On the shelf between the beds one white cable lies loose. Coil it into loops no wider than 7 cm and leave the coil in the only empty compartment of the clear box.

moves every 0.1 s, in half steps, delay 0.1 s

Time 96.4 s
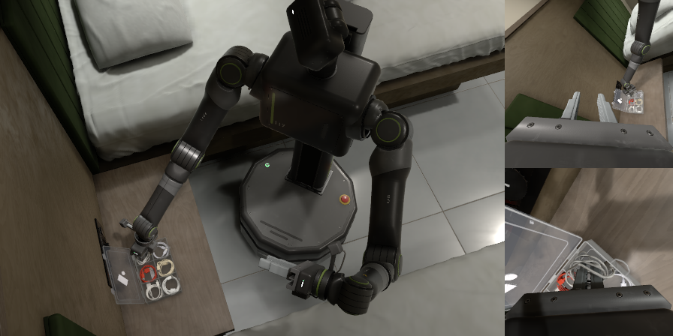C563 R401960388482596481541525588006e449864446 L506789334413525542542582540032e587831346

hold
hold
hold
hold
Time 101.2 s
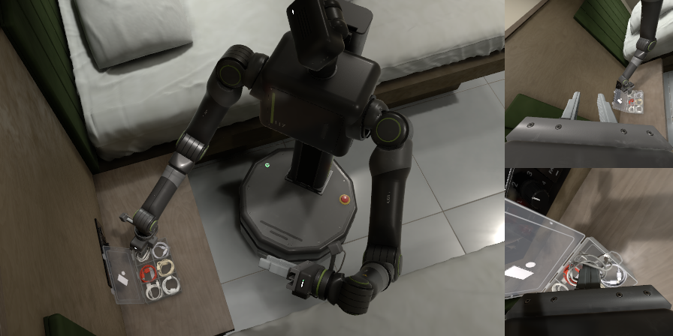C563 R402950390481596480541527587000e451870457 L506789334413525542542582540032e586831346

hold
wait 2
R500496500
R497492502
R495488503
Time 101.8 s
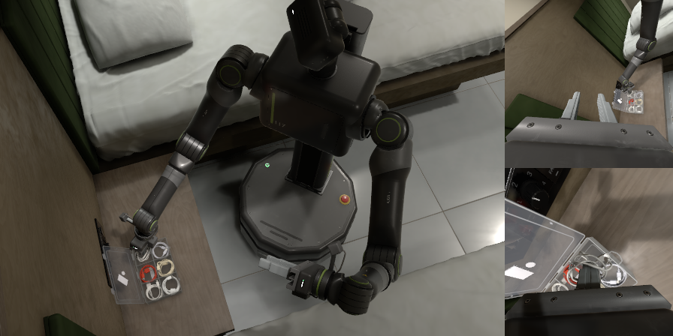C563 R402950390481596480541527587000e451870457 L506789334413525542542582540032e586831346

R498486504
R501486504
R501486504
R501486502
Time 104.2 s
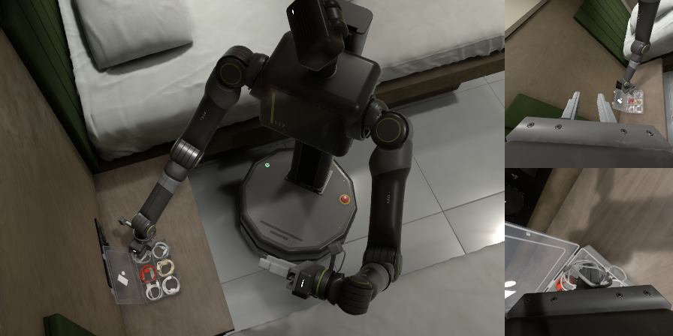C563 R399961391481596480541527587000e448864447 L506789334413525542542582540032e587831346

hold
hold
hold
hold
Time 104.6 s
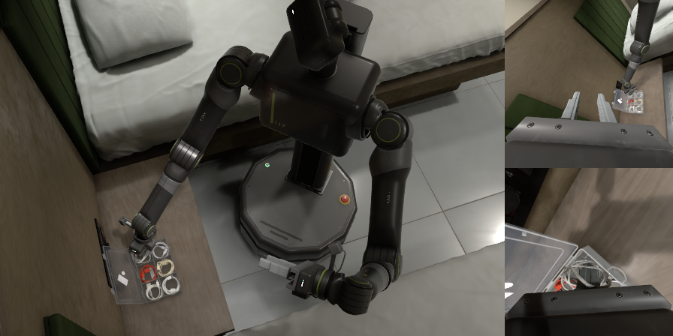C563 R399961391481596480541527587000e448864446 L506789334413525542542582540032e587831346

R502494503
hold
R502494503
hold
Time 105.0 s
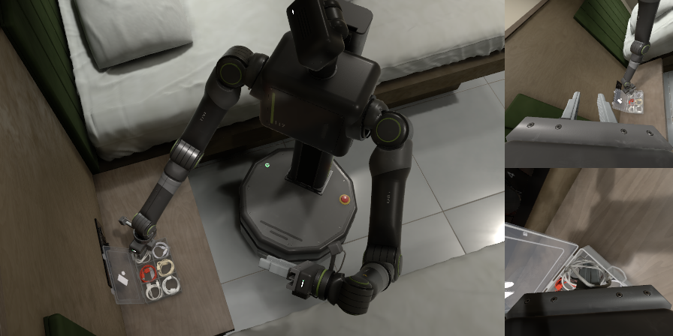C563 R399961391481596480541527587000e448864447 L506789334413525542542582540032e587831346

hold
hold
R503486501
R504474499
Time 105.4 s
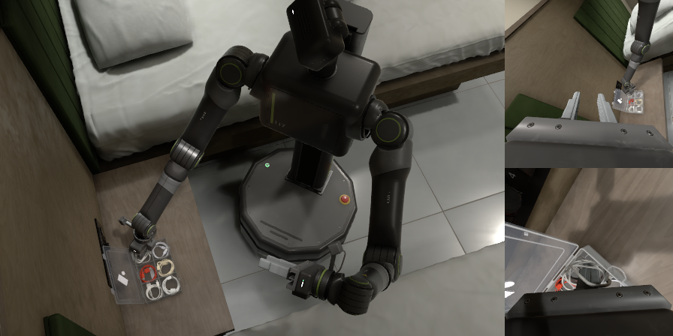C563 R399960391481596480541526587000e448865448 L506789334413525542542582540032e587831346

R505468497494502495500
R505468497488504489500
R504474495481508484500
R505482497476510480500
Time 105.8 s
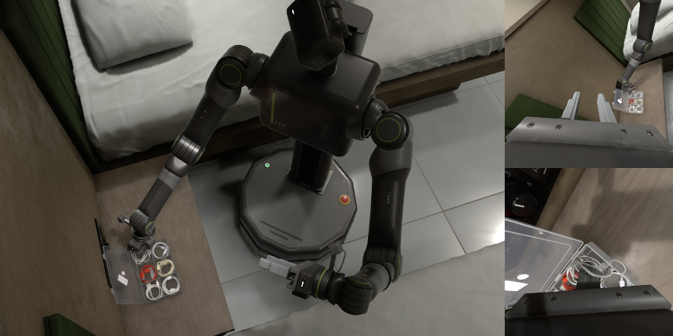C563 R399955390484596476544529585000e448867454 L506789334413525542542582540032e587831346

R502486496472510478500
R504492499472510478500
R502492499472510478500
R503494501474510477500
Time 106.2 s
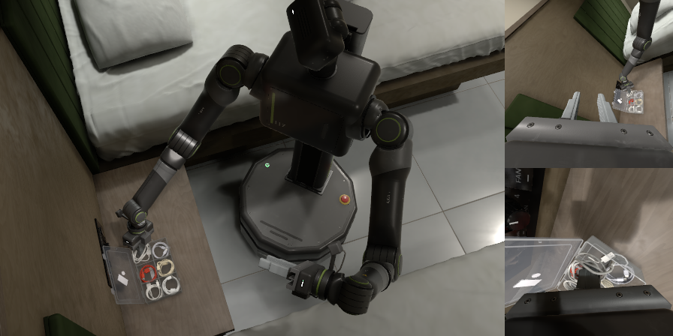C563 R400952389497591459555536575000e445867460 L506789334413525542542582540032e586831346

R502494499475512478500
R503496498474510479500
R503496501475510481500
R501496502479508483500
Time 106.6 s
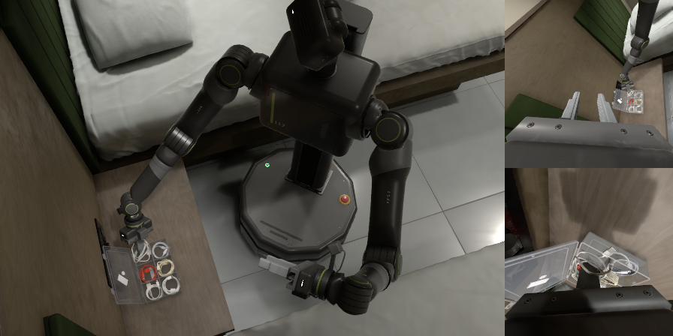C563 R400952389507581442567539563000e441865459 L506789334413525542542582540032e586831346

R503494501488504489500
hold
hold
hold
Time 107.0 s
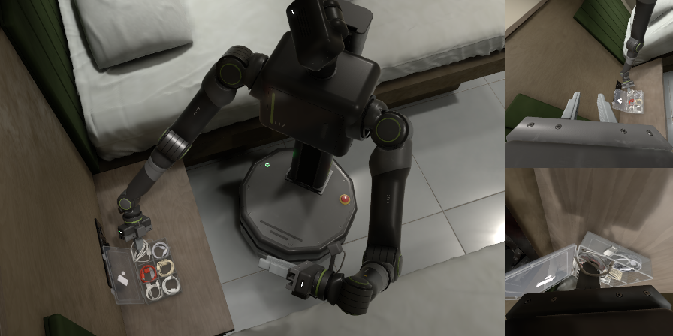C563 R400952388511574434572540556000e438860454 L506789334413525542542582540032e586831346

hold
hold
hold
hold
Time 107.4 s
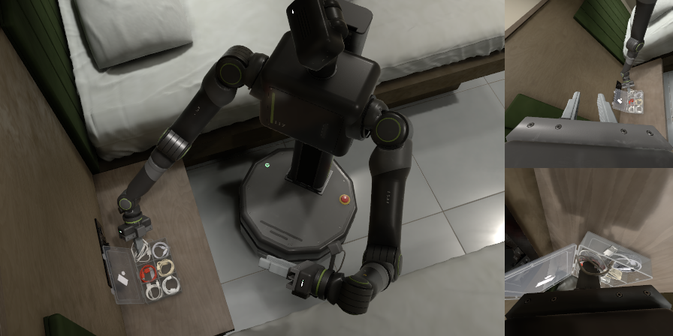C563 R400952389511574434572540556000e438861454 L506789334413525542542582540032e586831346

hold
hold
Re508516522 L503502501
R504494502e512532538 L503510501
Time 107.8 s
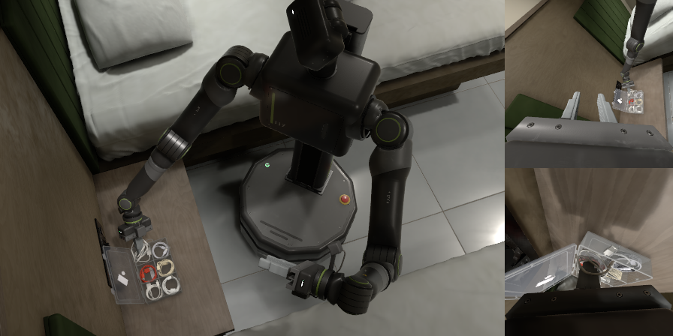C563 R400952389511574434572540557000e438861454 L506789334413525542542582540032e586831346

Re510538542 L502518503e498520501
Re508540540 L502524503e498528501
Re506544540 L501530502e497532499
Re503544537 L503534501e497536499
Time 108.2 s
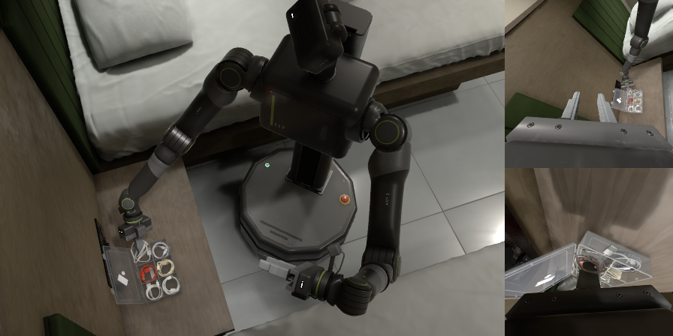C563 R400952389511574434572540557000e440869463 L506793334413525542542582540032e587835346

Re502542530 L501536502e498538501
R503496501e501540526 L501534502e498536501
Re499534520 L504532502e498534501
Re497528514 L504526502e498530501
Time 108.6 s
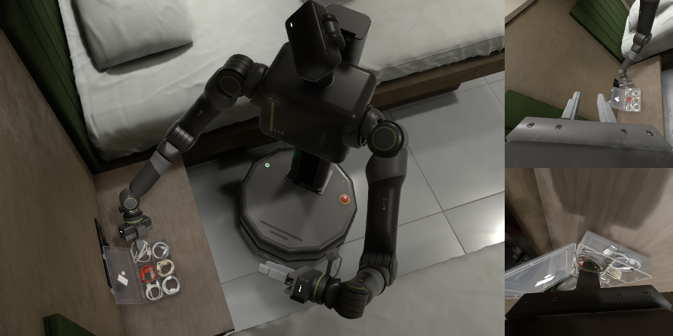C563 R400952389511574434572539557000e441879472 L506801334413525542542582540032e586843346

Re498522508 L503520501e497524499
R503500501 L501514502e496516501
hold
hold
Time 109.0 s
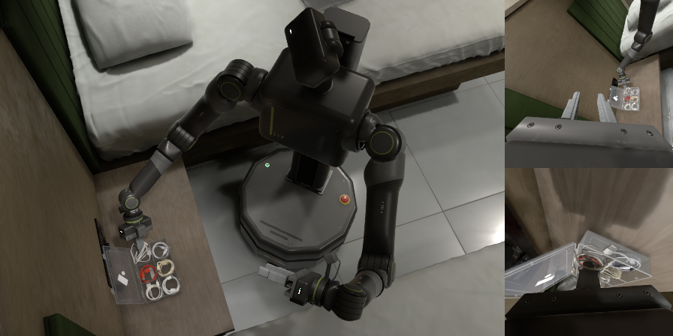C563 R400952389511574434572539557000e441884475 L506806334413525542542582540032e586848346

hold
hold
hold
hold
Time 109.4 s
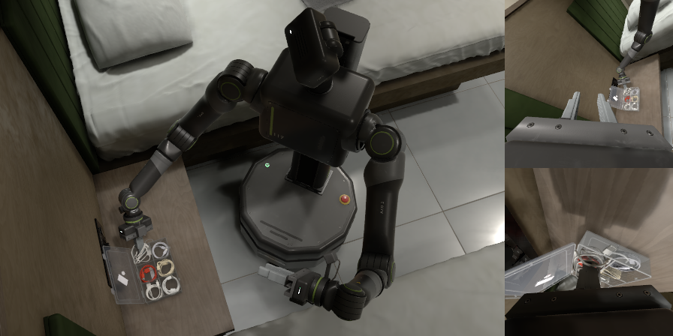C563 R400952389511574434572540557000e441884475 L506806334413525542542582540032e586848346

hold
R502502496500502500500
R504508492
R505514489
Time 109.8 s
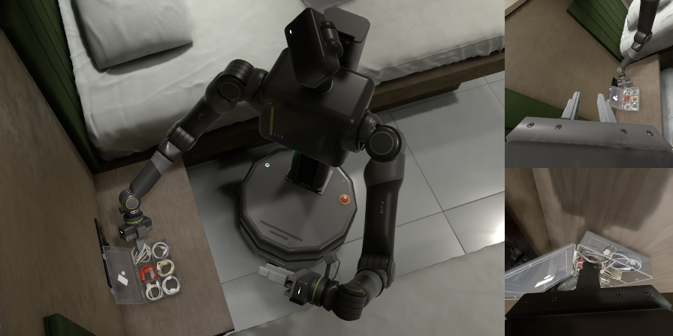C563 R400953388511574434573539556000e441884475 L506806334413525542542582540032e586848346

R504516492
R503516498
R501514504
R498510508498502501500
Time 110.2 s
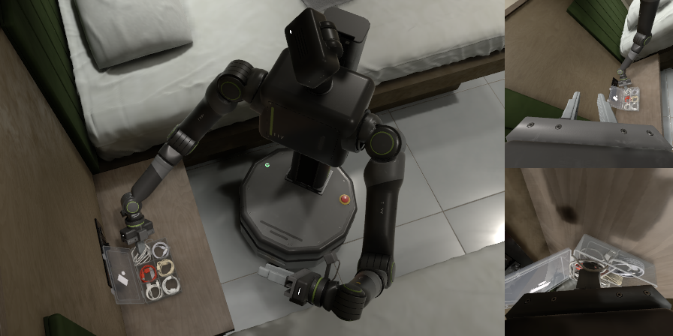C563 R401957387511574434573539556000e441884471 L506806334413525542542582540032e586848346

R500506510
R501504509
hold
hold
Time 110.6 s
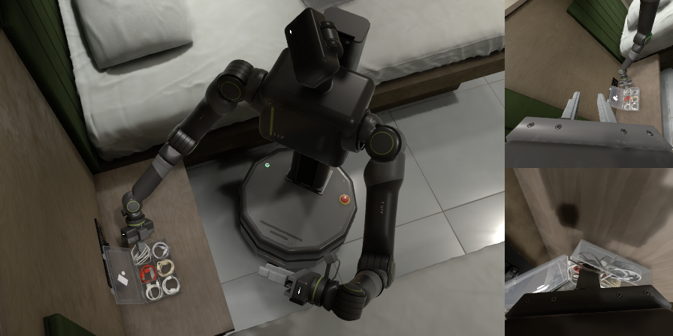C563 R400958388510574433573540555000e441885471 L506806334413525542542582540032e586848346

hold
hold
hold
R500498500
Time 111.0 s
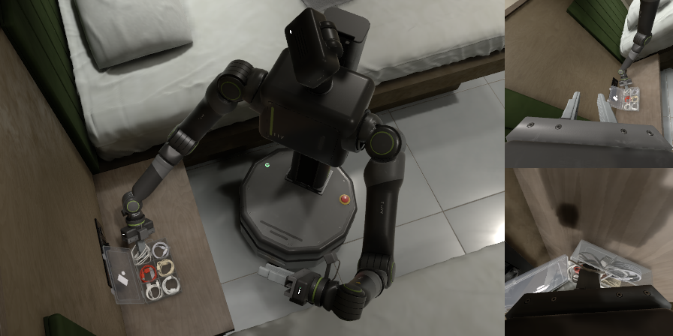C563 R400958388510574433573540555000e441885471 L506806334413525542542582540032e586848346

hold
R500498500
R500498500
hold
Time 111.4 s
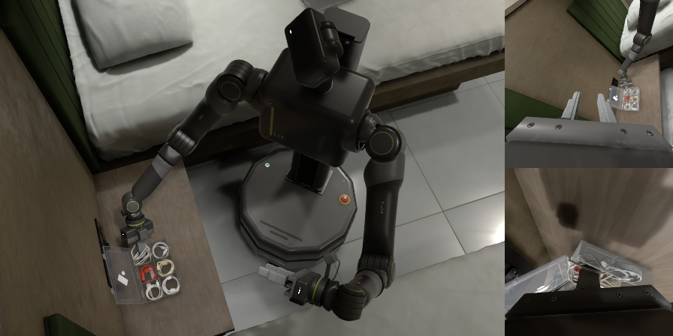C563 R400958388510574433573540555000e441884471 L506806334413525542542582540032e586848346

hold
hold
R501496504
R501492509
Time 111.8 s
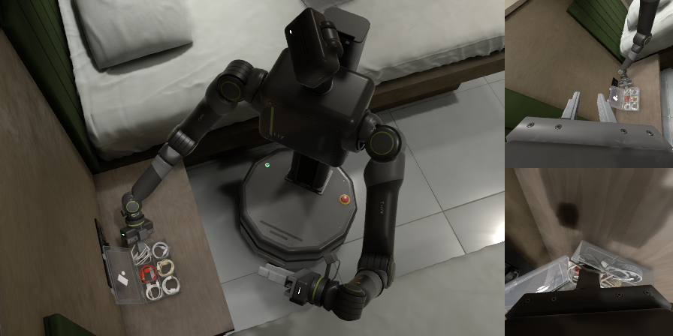C563 R400958388510574433573540555000e441884470 L506806334413525542542582540032e586848346

R501490512500498500500
R502490513
R501488512
R500488510
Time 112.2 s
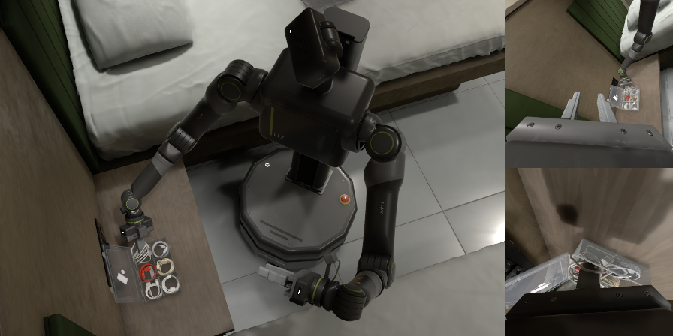C563 R400957390511574433573540556000e441884473 L506806334413525542542582540032e586848346

R500488510
R501488512
R500488510
R500490507
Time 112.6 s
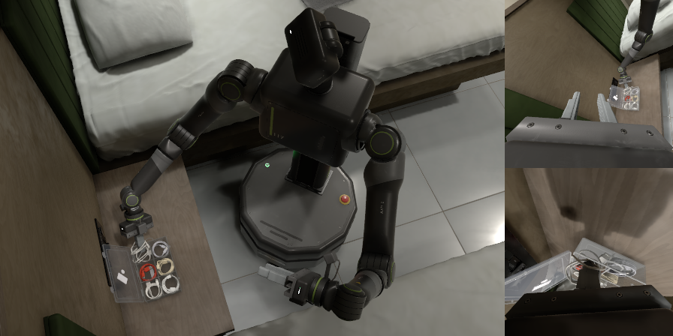C563 R400955392511574433573540556000e441885477 L506806334413525542542582540032e586848346

hold
hold
hold
R503498501507496507500
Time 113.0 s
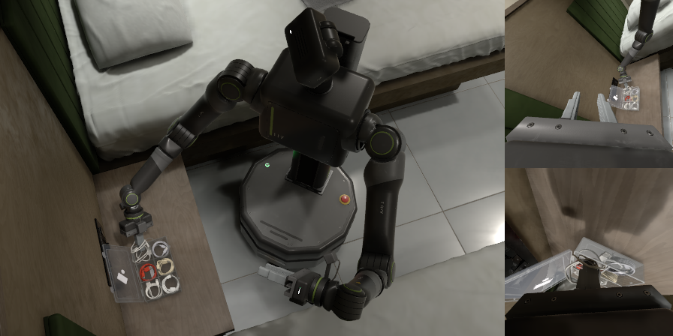C563 R399954393511574433573540556000e441884478 L506806334413525542542582540032e586848346

R502498499516492516500
R503496498520492522500
R503496498521490524500
R502498499521490524500
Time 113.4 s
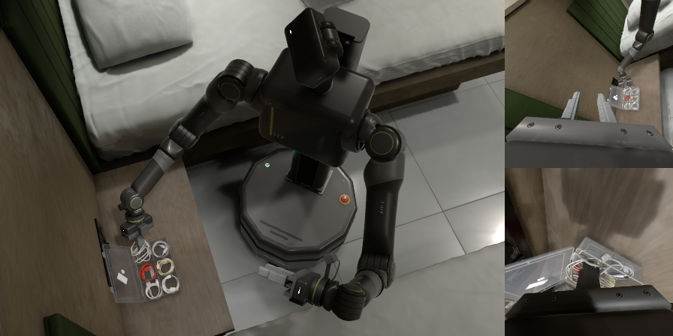C563 R400954393504582443564541564000e442885477 L506806334413525542542582540032e586848346

R501496497523490526500
R501496497523488526500
R502496496523488526500
R501494497523490526500
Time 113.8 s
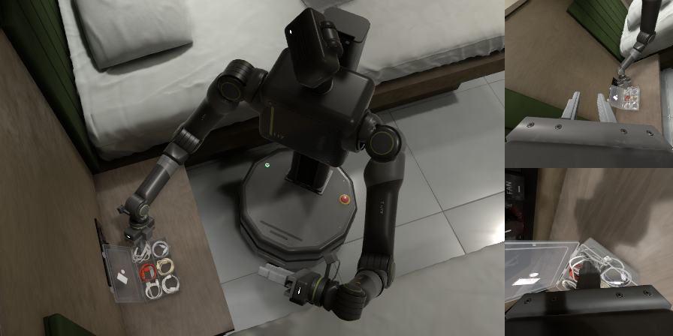C563 R400954392492590457551540576000e445887474 L506806334413525542542582540032e586848346

R501494497523490526500
R500494500520488525500
R500496500517486527500
R499498503515486529500
